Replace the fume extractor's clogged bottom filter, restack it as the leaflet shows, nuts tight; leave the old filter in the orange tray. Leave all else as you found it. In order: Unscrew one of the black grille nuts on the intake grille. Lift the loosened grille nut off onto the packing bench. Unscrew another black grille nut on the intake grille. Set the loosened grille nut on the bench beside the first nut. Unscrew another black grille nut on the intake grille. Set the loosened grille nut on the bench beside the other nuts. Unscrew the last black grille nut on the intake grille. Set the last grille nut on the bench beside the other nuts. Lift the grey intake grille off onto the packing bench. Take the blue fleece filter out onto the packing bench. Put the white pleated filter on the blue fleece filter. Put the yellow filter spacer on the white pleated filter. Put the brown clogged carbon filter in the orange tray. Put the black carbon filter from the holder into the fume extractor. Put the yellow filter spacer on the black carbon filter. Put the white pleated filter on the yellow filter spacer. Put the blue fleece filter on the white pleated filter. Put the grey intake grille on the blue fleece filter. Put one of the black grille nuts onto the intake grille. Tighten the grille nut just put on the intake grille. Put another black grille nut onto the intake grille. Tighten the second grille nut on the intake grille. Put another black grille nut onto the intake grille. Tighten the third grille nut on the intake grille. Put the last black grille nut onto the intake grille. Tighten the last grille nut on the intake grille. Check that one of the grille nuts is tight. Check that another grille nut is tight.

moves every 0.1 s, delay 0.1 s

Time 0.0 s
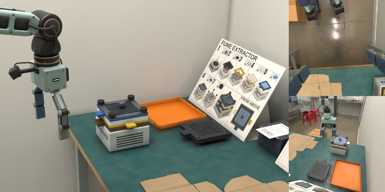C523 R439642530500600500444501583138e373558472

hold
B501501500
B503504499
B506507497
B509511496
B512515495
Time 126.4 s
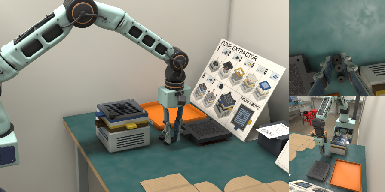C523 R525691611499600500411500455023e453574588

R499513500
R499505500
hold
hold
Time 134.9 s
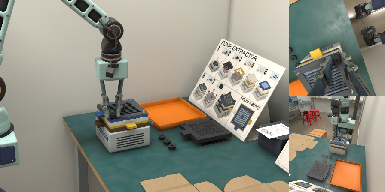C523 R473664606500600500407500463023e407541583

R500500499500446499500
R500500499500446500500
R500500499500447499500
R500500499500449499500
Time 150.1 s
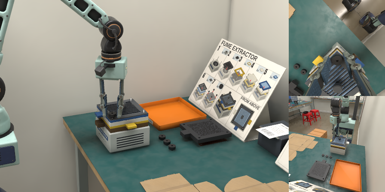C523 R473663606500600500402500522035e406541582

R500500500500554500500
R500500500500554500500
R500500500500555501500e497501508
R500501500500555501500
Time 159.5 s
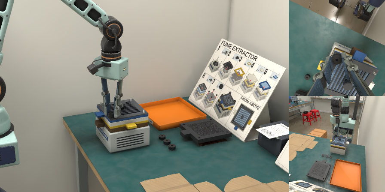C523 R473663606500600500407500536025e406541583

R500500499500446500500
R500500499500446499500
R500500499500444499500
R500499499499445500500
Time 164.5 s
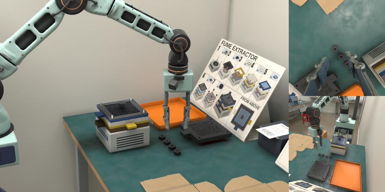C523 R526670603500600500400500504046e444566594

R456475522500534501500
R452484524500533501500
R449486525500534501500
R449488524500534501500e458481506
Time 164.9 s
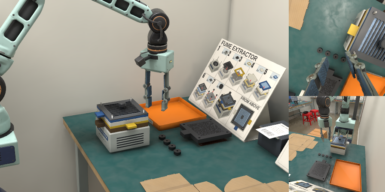C523 R508657612501600501415500553046e427554598

R450490524500534501500
R454496523500530502500
R465505517500520502500
R479511511500511501500
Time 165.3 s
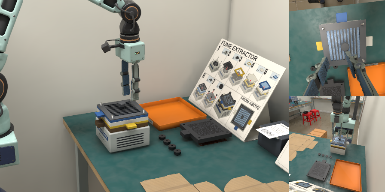C523 R486653622501600501450500587046e409546598

R492511504
R498508500500501501500
hold
hold
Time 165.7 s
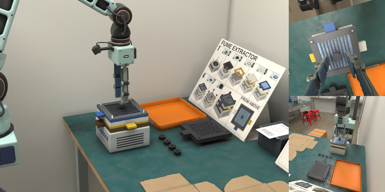C523 R480657625500600500459500591046e407545599

hold
hold
R501507501
R501513501
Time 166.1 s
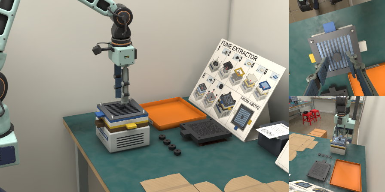C523 R481658625500600500459500591046e407546599

R501514500
R500510500
R500505500
hold
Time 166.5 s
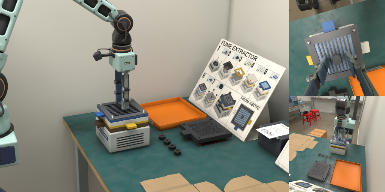C523 R481663625500600500459500591046e409547601

hold
R500500500500499500466
hold
hold
hold
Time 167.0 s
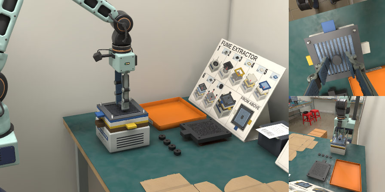C523 R481663625500600500459500591039e409547601

hold
hold
hold
hold
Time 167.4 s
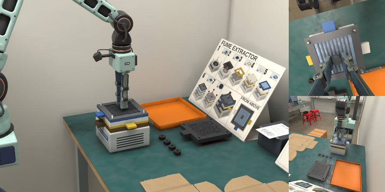C523 R481663625500600500459500591025e409547601

R500495500
R500491500
R500486500
R501483498
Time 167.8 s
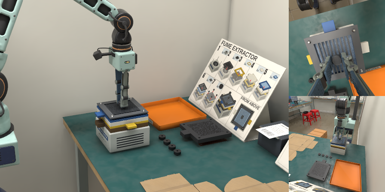C523 R481661625500600500459500591025e409547601

R505482488
R511484477
R517491463500501500500
R521498454
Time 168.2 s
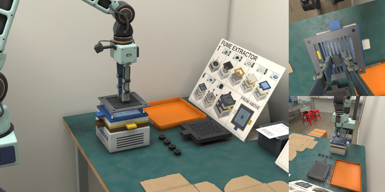C523 R483654620500600500459500591025e408545597

R523503449
R523506451e517505497
R522514453
R520522457
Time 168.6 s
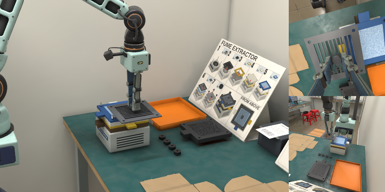C523 R493655599500600501459499591025e414546593

R515535468
R510546480
R505553490
R501552497499500499500
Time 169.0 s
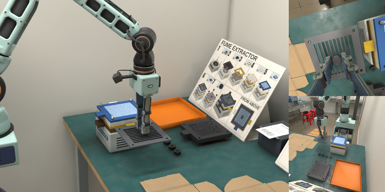C523 R499670584499600501459499591025e426552593

R500546500
R500539501
R499526501
R499514500
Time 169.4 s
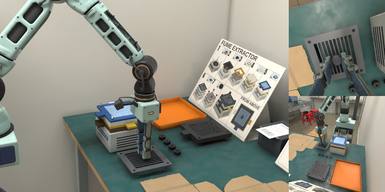C523 R500690583500600500459500591025e437560596

R500504500
hold
hold
hold
hold
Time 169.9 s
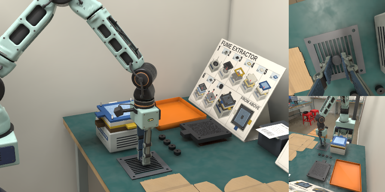C523 R500694583500600500459500591025e438562596

hold
hold
hold
hold
R500500500500500500521
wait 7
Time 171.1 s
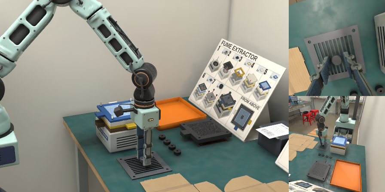C523 R500694583500600500459500591042e439562596

R500497500
R500488500
R499477500500500500506
R499466501
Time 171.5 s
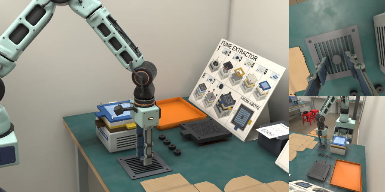C523 R500692583500600500459500591046e437561595

R499458501
R497452502
R492452507
R482456515
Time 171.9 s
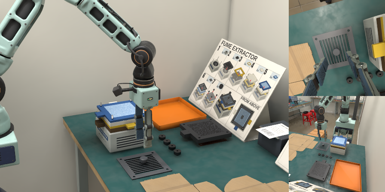C523 R499674584500600500459500591052e428553593

R472465523
R465479529
R460489534
R459495536
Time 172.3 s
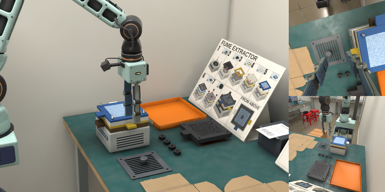C523 R488659593501600500459500591052e412544589

R459497535
R459499535
R463503532
R470510526
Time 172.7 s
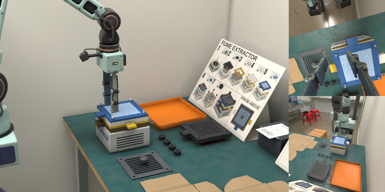C523 R470657609501600499459501591052e399540585

R481514517
R492512507
R498508502501500501500
R500504500
